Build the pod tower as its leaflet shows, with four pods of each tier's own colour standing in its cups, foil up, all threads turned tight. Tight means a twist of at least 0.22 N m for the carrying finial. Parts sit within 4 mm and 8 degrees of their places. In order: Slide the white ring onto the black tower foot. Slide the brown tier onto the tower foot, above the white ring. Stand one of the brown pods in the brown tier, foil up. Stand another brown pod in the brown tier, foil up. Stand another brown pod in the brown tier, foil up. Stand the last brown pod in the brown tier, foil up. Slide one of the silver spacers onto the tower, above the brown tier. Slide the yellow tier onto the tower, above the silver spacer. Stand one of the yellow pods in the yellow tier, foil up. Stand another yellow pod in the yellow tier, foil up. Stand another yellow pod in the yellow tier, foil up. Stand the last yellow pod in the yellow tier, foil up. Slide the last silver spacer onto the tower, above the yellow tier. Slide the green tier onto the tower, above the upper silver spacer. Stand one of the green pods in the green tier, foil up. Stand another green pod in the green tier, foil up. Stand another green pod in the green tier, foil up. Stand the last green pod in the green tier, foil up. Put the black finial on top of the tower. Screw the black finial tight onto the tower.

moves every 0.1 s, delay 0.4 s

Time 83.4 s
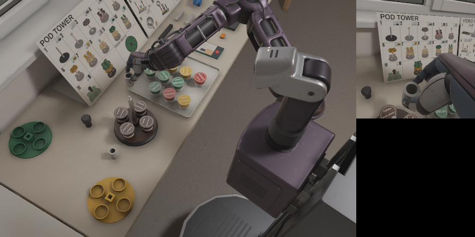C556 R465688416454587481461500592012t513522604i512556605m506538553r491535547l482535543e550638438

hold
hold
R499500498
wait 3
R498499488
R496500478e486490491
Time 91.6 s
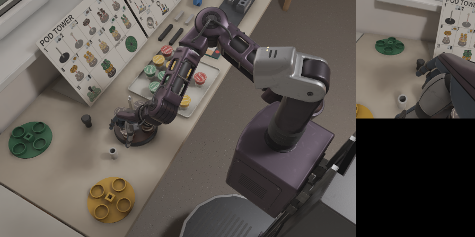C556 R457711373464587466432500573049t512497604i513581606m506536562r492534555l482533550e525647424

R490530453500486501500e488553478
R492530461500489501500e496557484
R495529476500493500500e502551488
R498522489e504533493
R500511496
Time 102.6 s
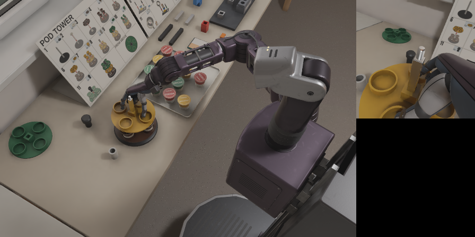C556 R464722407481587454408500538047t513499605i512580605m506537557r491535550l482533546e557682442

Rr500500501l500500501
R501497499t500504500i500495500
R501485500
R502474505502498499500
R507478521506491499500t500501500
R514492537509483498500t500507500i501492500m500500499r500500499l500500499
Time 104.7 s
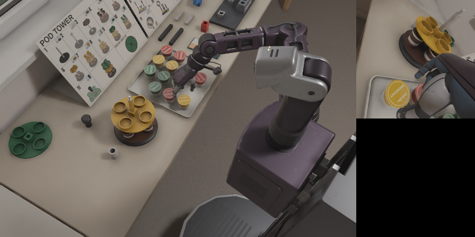C556 R508729432500600500413500451038t513505605i513575605m505536562r492534556l482533550e592676445

R496507497
R494514495
R495518496
R498517498
R500514499
R500510499
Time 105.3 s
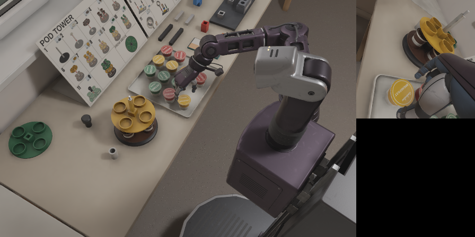C556 R508731431500600500413500450038t513505605i513575605m505536562r492534556l482533550e593676445

R500505499
hold
hold
Rt500504500i500495500
Rt500510500i500489500
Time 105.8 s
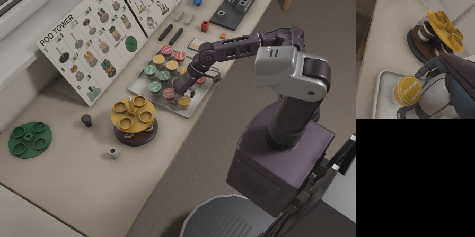C556 R507738431500600500413500450038t513505605i513575605m505536562r492534556l482533550e591680445

Ri500489500
Rt500509500i500489500
Rt500498500i500499500
Rt500503499i500495499m500500499r500500499l501500499
Rt501509498i501491498m500500497r500500497l501500498
hold
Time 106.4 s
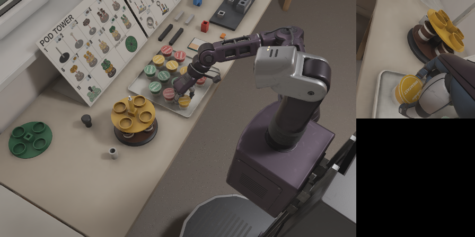C556 R507738431500600500413500450027t513511605i513566606m505536562r492534556l482533550e591680445

R499498498t500512499i501490499m500500497l501500498
R498488492t500511499i501490499m500500497r500500498l501500498
R495476485i501489499r500500498e498488503
R491468472500501500500m500500497r500500498l500500498
R487466461500502500500
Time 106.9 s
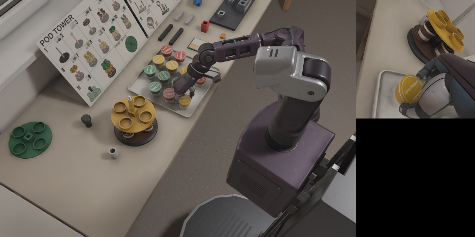C556 R507738431500600500413500450025t513512604i513564605m505536560r492534553l482533549e591680445

R486468455500502500500m500500497r500500498l500500498
R484468455500502500500
R481468456500502500500
R477468460500503501500t501510499m500501499r500501498l500501498
R471467465499503501500
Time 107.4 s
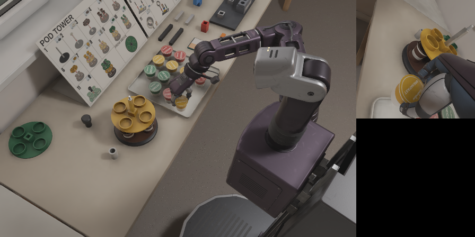C556 R504726419500600500412500452024t513513604i513564605m505537556r492533551l482533546e588676446

R465466471
R460466480499502500500
R456467487500503500500m500500499r500501499l500501499
R454468493500503501500
R453470497500502501500
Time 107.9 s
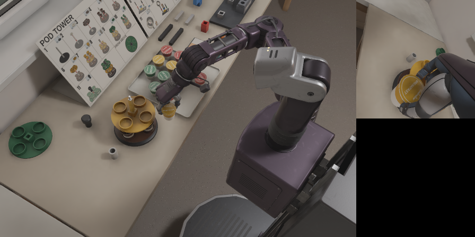C556 R492710400499600500410499456025t513513604i513564605m505537553r492534548l482534544e571672447

R452479499500502501500
R453492500500502501500r499501499l500501500e464491482
R466517500501502501500
R483538500
R495544500
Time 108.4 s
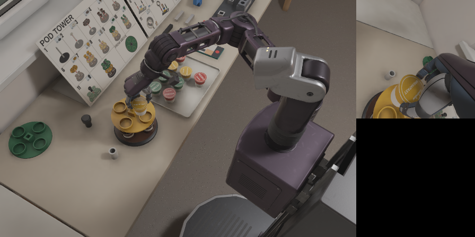C556 R470694395499600499409499459025t513513604i513564605m505537552r492535547l482535543e549664441

R500534500
R501519499
R501507498
hold
hold
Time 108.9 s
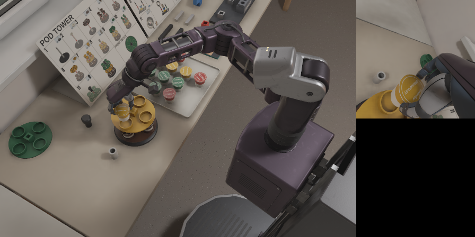C556 R458706395499600500408499461025t513513604i513564605m505537552r491536547l481535542e538668436

R500505500498500500500
R500510501497500500500
R500514501
R500514500499500500500
R500512498
R501509498
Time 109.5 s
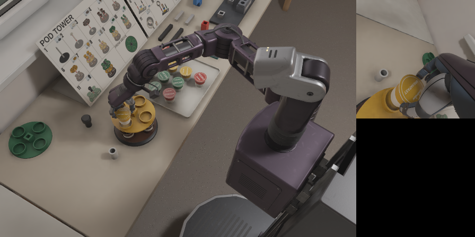C556 R458709395498600499408498461025t513513604i513564605m505537552r491536547l481536542e539671436

R501505498
hold
hold
hold
Rt500505499i500494499
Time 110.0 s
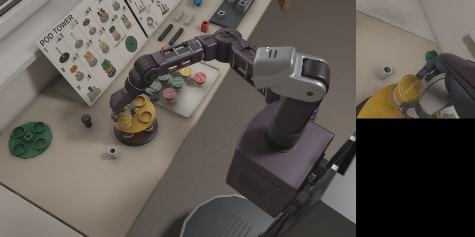C556 R458716396498600496408497461025t513513604i513564605m505537552r491536547l481536542e540675436

Rt501500500i500499500
Rt500498500i500502500
Rt500496500i500504500
Rt500491500i501511500m500499502r500500501l500500501
Ri500510500m500500505r500498505l501498503
Rt500495500i500506500m500500506r500499504l501498505
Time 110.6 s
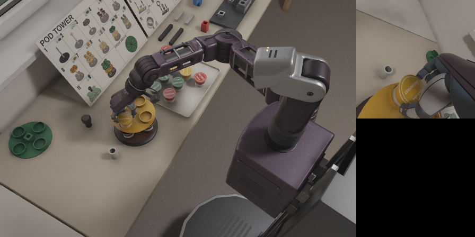C556 R458716396498600497408497461027t513511604i513564605m505537552r491536547l481536542e540676436

Rt500499500m500501506r500498504l500499503
R500491499t500501500m500500505r500499504l500499504
R500476499r500499504l500499503
R500458499m500499502r500501503e498475502
R500444499r500500502e496465501
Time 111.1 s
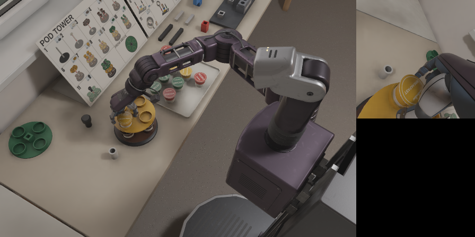C556 R458716396498600497408497461040t513503604i513575606m505537558r491534551l482534546e540676436

R506445510500501500500r500500501e503469504
R515460527500502499500
R523484544501502499500
R527507553501502499500
R528522555501503500500
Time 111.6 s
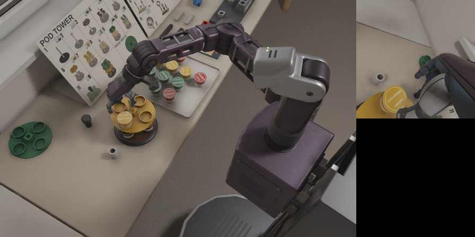C556 R458699396498600497408497461039t513504604i513575605m506536562r491534555l482533549e539667437

R528527555501503500500
R528527554501503499500e536513509
R528527554501503499500e534509507
R528527555501503499500
R528527556501503499500
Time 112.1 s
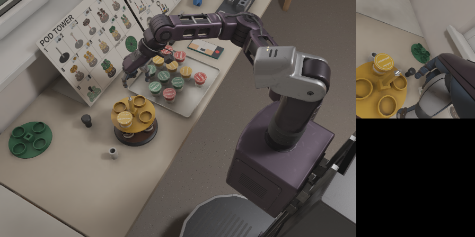C556 R470698420498600498406498465039t513504604i513575605m506536562r491534555l482533550e554666443

R528526556501503499500
R529527555501503500500
R528528554501503500500
R527528552501503500500
R522528543501502499500e498508498
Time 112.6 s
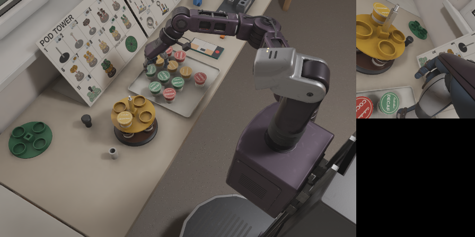C556 R484711448500600499405499470039t513504604i513575605m506536562r491534555l482533550e569672447

R515527528
R507520513
R502511503501501500500
hold
hold
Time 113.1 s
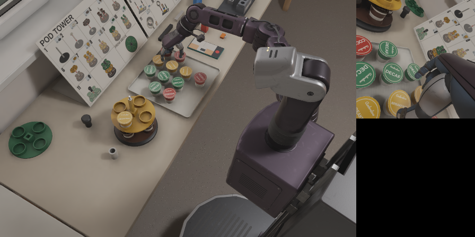C556 R496725473500600499404499474039t513504604i513575605m506536562r491534555l482533550e574678446

hold
hold
hold
R496505497
R493511497
R494516497
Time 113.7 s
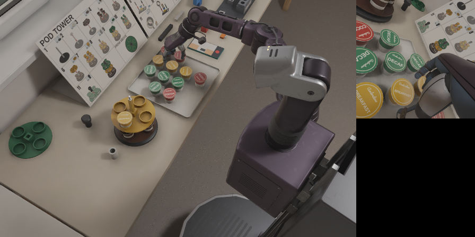C556 R497730475500600500403500474039t513504604i513575605m506536562r491534555l482533550e573680446

R498515498
R500513498
R501509499
R500505499
hold
hold
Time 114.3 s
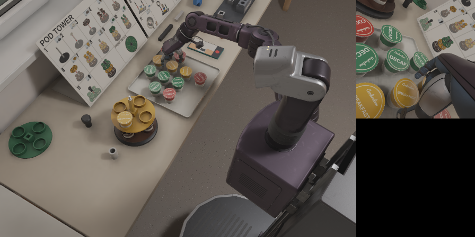C556 R495735474500600500403500474039t513504604i513575605m506536562r491534555l482533550e570683445

hold
Rt500512500i500489500
hold
Rt500511500i500489500
Rt500499500i500499500
Rt500502500i500495500r500500499
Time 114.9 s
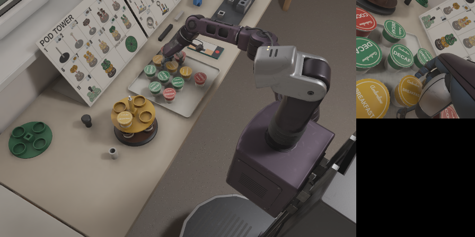C556 R496738474500600500403500474038t513504604i513575606m506536562r491534555l482533550e570684444

Rt501508499i501491499m500500498r500500498l501501498
R500491499t501510499m500500497
R500477499t501513498i501489498r500500497
R499462495i501489498m500500497l500500498
R497453488m500500497r500500498e512477505
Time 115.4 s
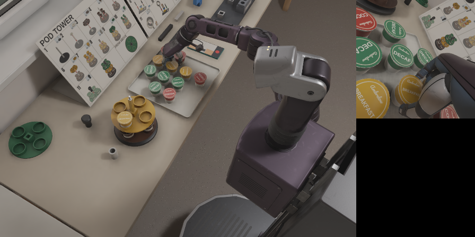C556 R496738474500600500403500474027t513511605i513566606m506536562r491534555l482533549e570684444

R493454476500501500500t500511499r500500498l500500498
R489463462500502500500m500500497r500500498
R486470452500502500500
R486474449500502500500m500500498r500501498l500501498
R485475449500502500500
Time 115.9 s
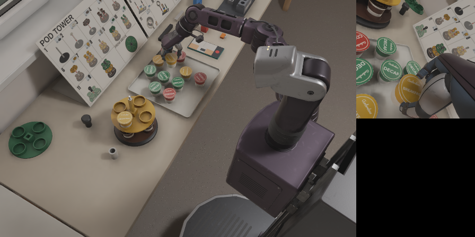C556 R495723472500600500403500475024t513513604i513564605m506536557r492533552l482533546e573678446

R485475448499503500500m500501498r500501498
R485475449499503501500
R485475449e486488500
R485475449499502500500e481486499
R485475449500502500500e478484499
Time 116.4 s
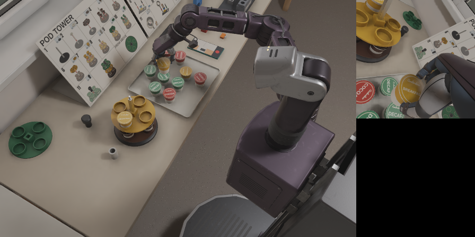C556 R488709449500600501402500478024t512513604i513564605m506536554r492534549l482534544e576672447

R485475449500503501500t501511499r500501499l500501499
R485476448
R485480450499502500500
R487493453499502500500
R490513465
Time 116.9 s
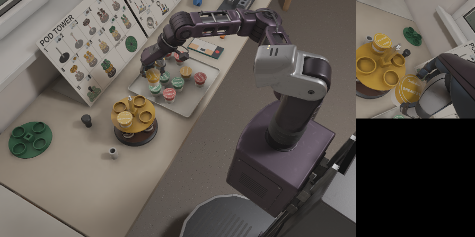C556 R481697424499600501402499483025t512513604i513564605m506537553r492534548l482535544e568665447

R495535482
R499545494
R501541499
R500526499
R500513499
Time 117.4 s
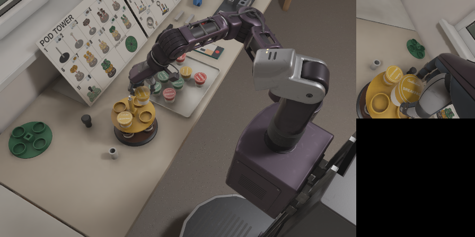C556 R474694403499600500401499486025t513513604i513564605m506537553r492535547l481535543e554661443

hold
hold
hold
R501504499
R501509499499501499500
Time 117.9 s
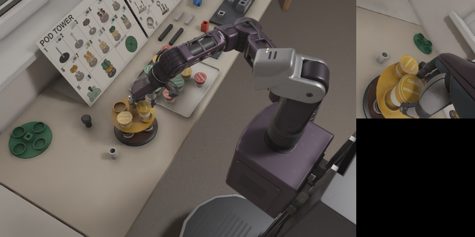C556 R474709402499600500401498486025t513513604i513564605m506537553r492535547l481535543e554671443

R501513499
R501513499
R501512499e502502500
R501510499e502501500
R500505499e502503500
Re501503500
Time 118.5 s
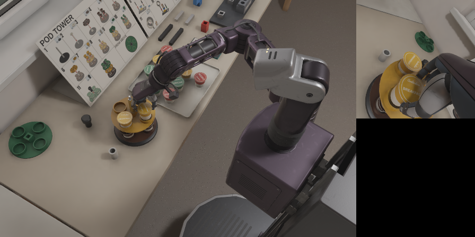C556 R475713402499600499401499487025t513513604i513564605m506537553r492535547l481535543e555673443

hold
hold
hold
Rt501506499i500495499
Rt499500500i500499500
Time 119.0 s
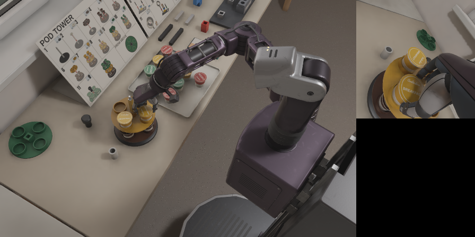C556 R475716403499600499401499487025t513513604i513564605m506537553r492535547l481535543e555674443

Rt500498500i500502500
Rt500496500i500504500
Rt500491500i500509500m500499502r500500501l500500501
Rt500491500i500509500m500500505l501498504
Rt500495500i500506500m500499507r500499505l500499503
Ri500501500m500499506r500499504l501498504
R500492499m500500505l500500503
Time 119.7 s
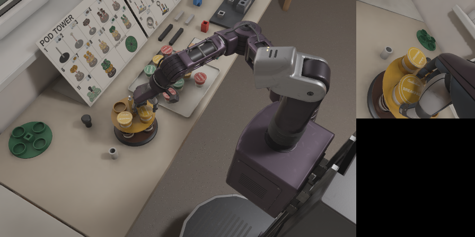C556 R475716403499600499401499487029t512511604i513567605m506537553r492535547l481535543e555674443

R501477500r500500502l500500501
R509467504500499500500l500500501
R524468512r500500502l500500501
R538482519500498500500
R546500524500498500500r500500502l500500501
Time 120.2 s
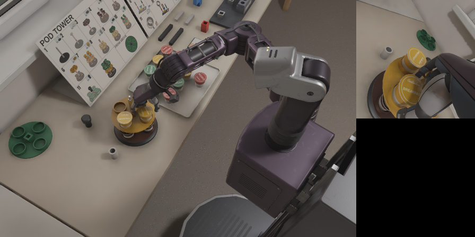C556 R475715403499600499401499487039t512504604i513575605m506536561r492534552l482533547e555674443

R548514527500497499500
R545519530
R540520535501497499500l501499501e556502497
R534521541e547501494
R526522546501497500500e537501493
